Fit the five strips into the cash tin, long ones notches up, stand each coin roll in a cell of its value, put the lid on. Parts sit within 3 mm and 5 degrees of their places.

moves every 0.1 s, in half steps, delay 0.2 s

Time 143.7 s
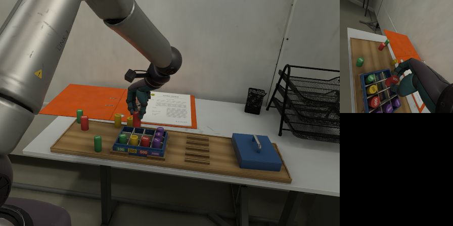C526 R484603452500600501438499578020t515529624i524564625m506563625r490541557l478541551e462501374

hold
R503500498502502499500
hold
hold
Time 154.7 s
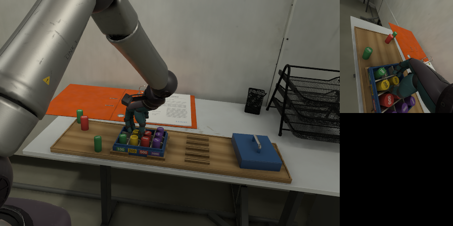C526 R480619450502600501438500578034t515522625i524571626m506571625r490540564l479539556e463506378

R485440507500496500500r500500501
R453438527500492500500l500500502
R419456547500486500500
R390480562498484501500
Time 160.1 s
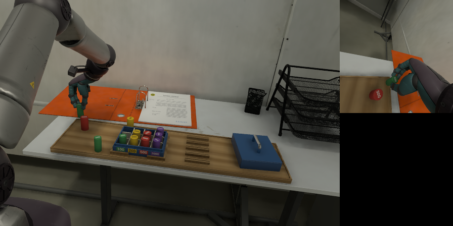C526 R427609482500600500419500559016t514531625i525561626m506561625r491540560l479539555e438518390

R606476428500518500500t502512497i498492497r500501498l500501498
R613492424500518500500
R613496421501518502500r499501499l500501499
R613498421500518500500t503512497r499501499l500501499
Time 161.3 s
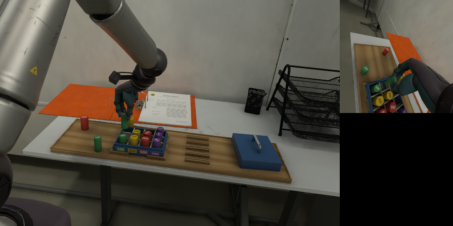C526 R471605452499600502438498578016t515531624i524561626m506561625r490543556l478542551e456498373

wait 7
R499500498
hold
hold
R500520500
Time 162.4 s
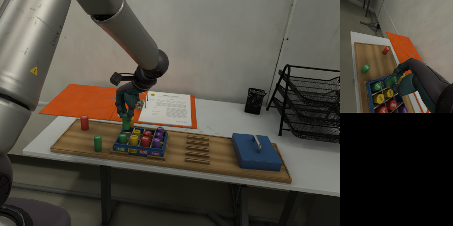C526 R472605451500600501438499578016t515531624i524561626m506561625r490543556l478542551e457498373

R500542500498500501500
R500560500
R500560500
R499550498
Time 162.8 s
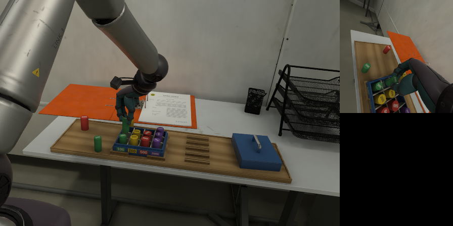C526 R471611451499600501438499578016t515531624i524561626m506561625r490543556l478542551e458501375

R501538497
R501524497
hold
hold
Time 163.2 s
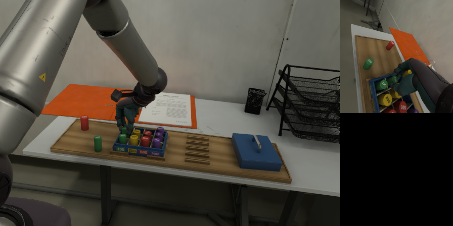C526 R471618451499600500438499578016t515531624i524561626m506561625r490543556l478542551e460505378

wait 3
Rt501506499i499495499m500498499
Rt501500500i500500501m500500501
Rt500498500i500502500m500502500
Rt500496500i500504500m500504500
Rt500490500i500512499m500511500r500499502l500499501
Rm500511500r500497503l501497503
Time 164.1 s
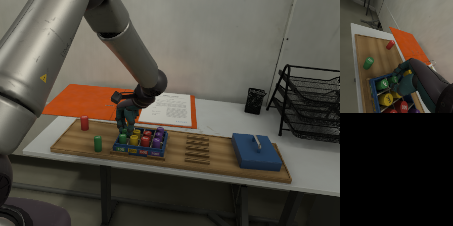C526 R472619452499600501438499578020t515528625i524563626m506563625r490543556l478542551e460505379

Rt500495500i500507500m500507500r500498506l500499504
Ri500501500r500499504l500499503
Rr500500503l501499505
Rr500500502
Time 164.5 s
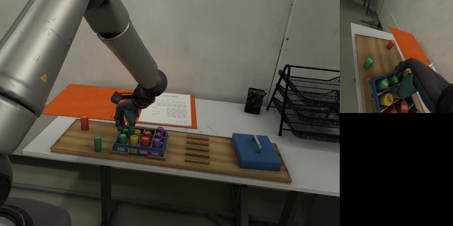C526 R472619451499600501438499578038t515520625i524574626m506573625r490540560l478540554e460505379

R499484498r500500502l501499504
R497458499r500500502
R477442509r500500502
R445446525r500500502
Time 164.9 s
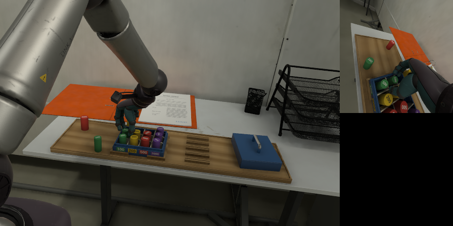C526 R471617452499600500438499578038t515520625i524573626m506573625r490540564l479539559e459504378

R413464542r500500502e453488500
R395482550e448500511
R388492555e447508516
R388496555e443514521
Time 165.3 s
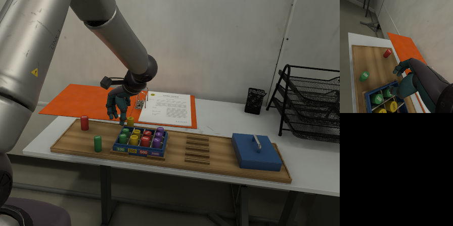C526 R459609458499600500438499578038t515520625i524573626m506573625r490540566l479539560e452501377

R393498551e444516520
R402500546e449518520
R418504538e457520517
R436510530500500500500e468522517
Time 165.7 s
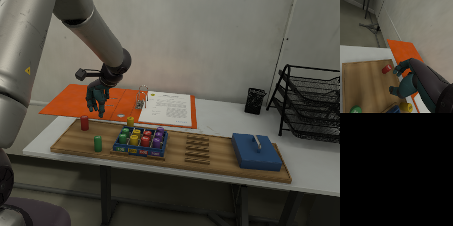C526 R441609467499600500438499578038t515520625i524573626m506573625r490540566l479539560e442503380

R457512522e478518514
Re489512509
hold
hold
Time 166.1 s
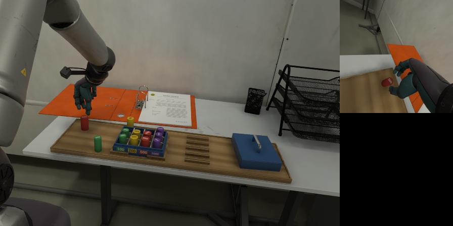C526 R432611471500600500438500578038t515520625i524573626m506573625r490540566l479539560e438506383

hold
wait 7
R502518496
R504536495
R504548495499500498500
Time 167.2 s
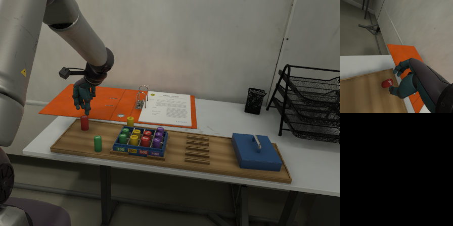C526 R432611471499600500438499578038t515520625i524573626m506573625r490540566l479539560e437507383

R502544496
R501526497
R501512497
hold
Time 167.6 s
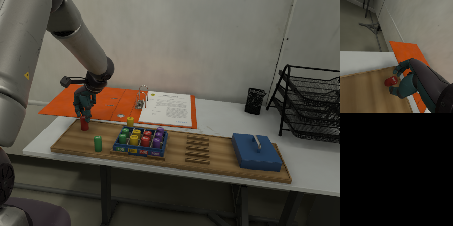C526 R432619471500600500438500578038t515520625i524573626m506573625r490540566l479539560e438510386

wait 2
Rt500506500i500493500m500495500
hold
Rt500506500i500493500m500495500
Rt500506500i499493500m500495500
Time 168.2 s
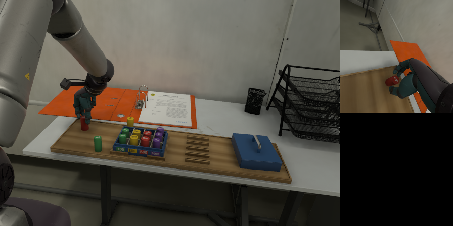C526 R432620471500600500438500578032t515523625i524570626m506570625r490540566l479539560e438511386

Rt500505500i500493500m500495500
Rt500501500i500498500m500495500
Rt500500499i500499499m500494500
Rt501508498i499494498m500498499
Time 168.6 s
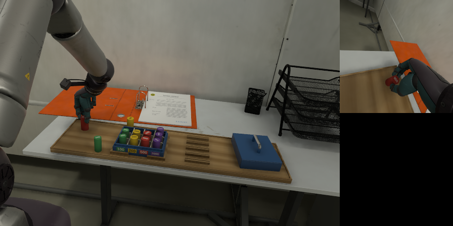C526 R432620471500600500438500578022t515527625i524563627m506565626r490540566l479539560e438511386

Rt501514497i499492498m500497498r500500497l500501498
Rl501500497
R502484499r500500497l501500497
R502458499m500496498r500500497l501500497
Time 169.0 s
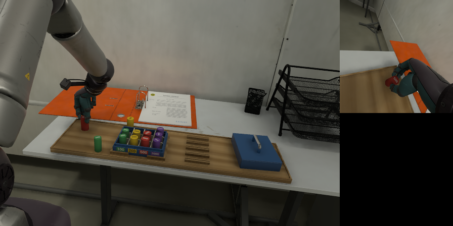C526 R432620471500600500438500578020t515528625i525562626m506563625r490540565l479539559e438511386

R511428495t502511497i498492498r500500497e499464472
R527408490
R559416485t502513496m500495498r500500497l500500498
R588442479503500501500t502514496i498491497l500500498
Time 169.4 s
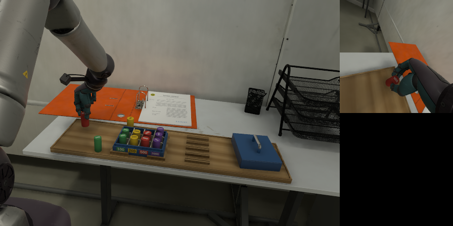C526 R433612471500600500438500578020t514528625i525563626m506564625r490540561l479539555e438506382

R611472474t502515496i498490497m500494498r500501497l500500498
R622488472l500501498
R623496471
R623498471t503515496r499501499e562508497
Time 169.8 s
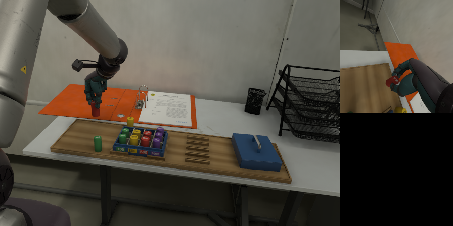C526 R448603467500600501438499578020t514528624i524562626m506563625r490541558l479539553e445502379

R623500471e563510499
R622498472r499501499l500501499e563514499
R615498474
R606500475
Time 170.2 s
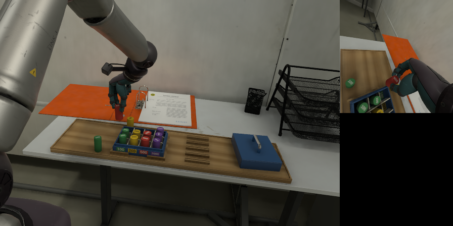C526 R469603463500600501438499578020t515528625i524563626m506563625r490541557l479540552e455503378

R590504478t502515496r500501499l500501500
R571510482
R547512488
R524506493
